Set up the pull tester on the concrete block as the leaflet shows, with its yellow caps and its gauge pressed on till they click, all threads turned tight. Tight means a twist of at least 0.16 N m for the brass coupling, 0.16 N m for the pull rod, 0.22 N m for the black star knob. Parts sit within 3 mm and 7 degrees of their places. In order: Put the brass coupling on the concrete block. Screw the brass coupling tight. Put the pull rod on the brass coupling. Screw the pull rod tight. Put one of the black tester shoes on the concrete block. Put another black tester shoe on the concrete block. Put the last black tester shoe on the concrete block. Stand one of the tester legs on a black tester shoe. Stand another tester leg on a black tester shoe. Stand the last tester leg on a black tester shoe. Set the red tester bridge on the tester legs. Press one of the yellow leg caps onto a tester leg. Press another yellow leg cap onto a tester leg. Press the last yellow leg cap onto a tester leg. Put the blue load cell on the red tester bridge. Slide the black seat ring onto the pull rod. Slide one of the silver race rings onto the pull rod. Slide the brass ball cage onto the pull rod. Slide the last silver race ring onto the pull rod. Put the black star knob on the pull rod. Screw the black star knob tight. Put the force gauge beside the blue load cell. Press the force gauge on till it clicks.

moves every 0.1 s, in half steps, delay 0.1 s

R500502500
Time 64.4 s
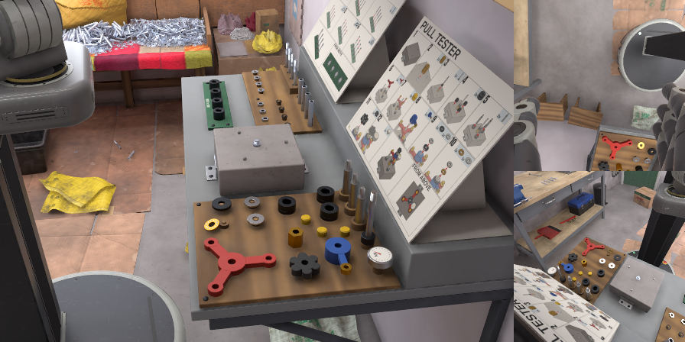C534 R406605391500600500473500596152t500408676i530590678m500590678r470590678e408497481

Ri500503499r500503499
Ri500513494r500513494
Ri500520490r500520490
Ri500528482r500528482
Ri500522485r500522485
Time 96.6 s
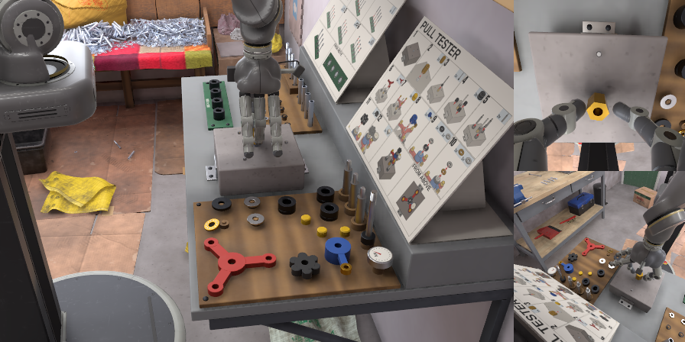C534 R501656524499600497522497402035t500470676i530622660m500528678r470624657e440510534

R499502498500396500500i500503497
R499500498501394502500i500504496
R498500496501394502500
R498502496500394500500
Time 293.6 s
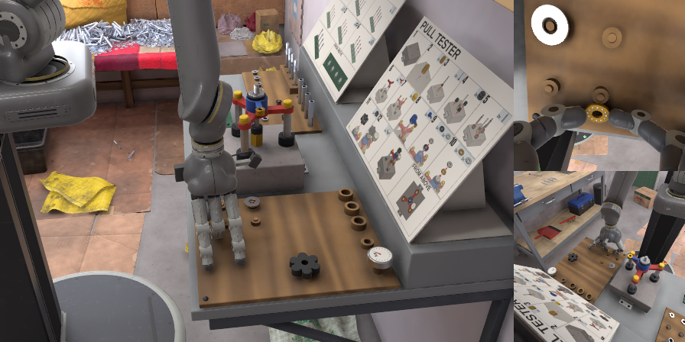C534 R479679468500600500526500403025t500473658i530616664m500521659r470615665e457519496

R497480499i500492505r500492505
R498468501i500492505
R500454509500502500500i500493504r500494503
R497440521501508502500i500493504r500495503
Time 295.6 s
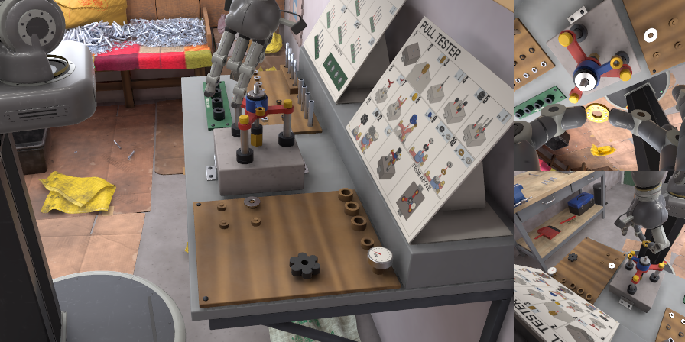C534 R497617520484597517456508411025t500473658i530601673m500521659r470600674e425500527

R512516510
R505510502502502499500
hold
hold
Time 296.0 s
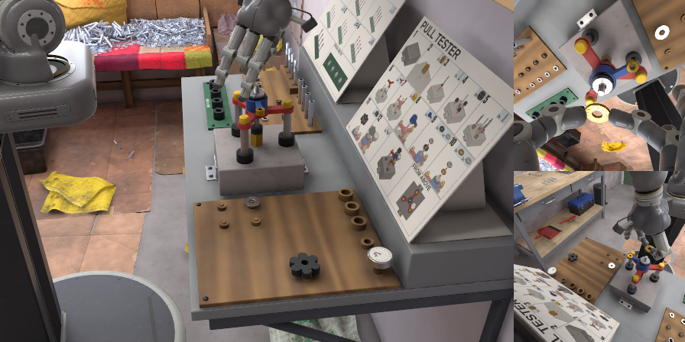C534 R501618524483597520451509413025t500473658i530601673m500521659r470600674e429502529

R498502496
R498514496
R496532497503500501500
R498542496504500500500
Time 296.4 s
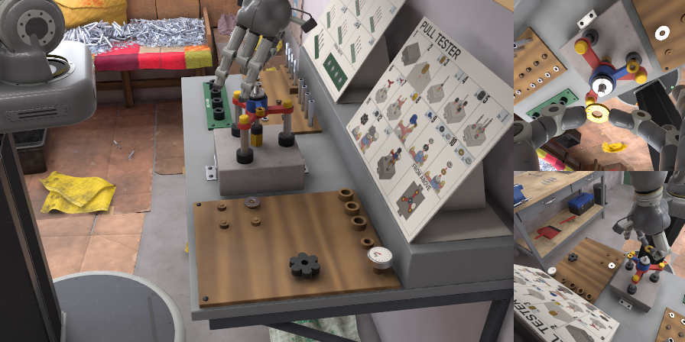C534 R501619524483597520451510413025t500473658i530601673m500521659r470600674e429502530

R500540496504500498500
R498534496
R496528497
R498526496
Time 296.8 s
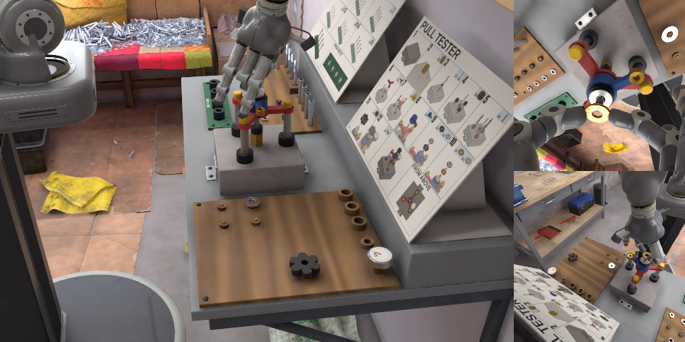C534 R501627524483596522451512414025t500473658i530601673m500521659r470600674e434505531

R498526496
R498522496
hold
hold
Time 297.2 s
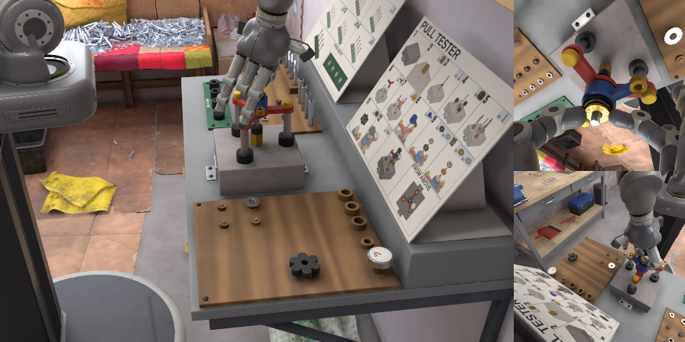C534 R500633524484596522451512414025t500473658i530601673m500521659r470600674e437507532

hold
Rt500503499m500497500
R499502498500498500500t500501500m500499500
Rt500499500m500501500
R498500496t500498500m500502500
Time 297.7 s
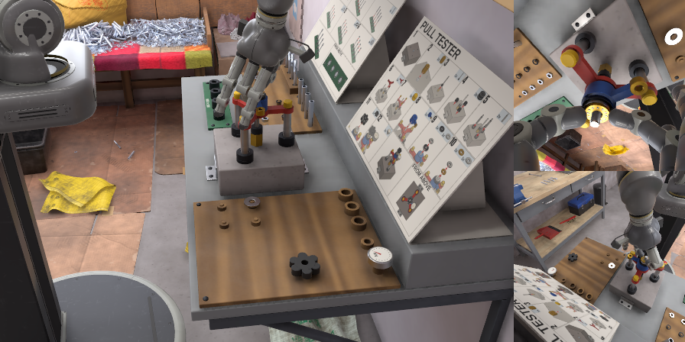C534 R500633524484596522451512413025t500473658i530601673m500521660r470600674e437507532

R498482496500502500500t500496500m500503500
R499462498t500495500m500505500
R497454499t500494500i500512493m500509500r500512493
R498458496i500516490r500516490
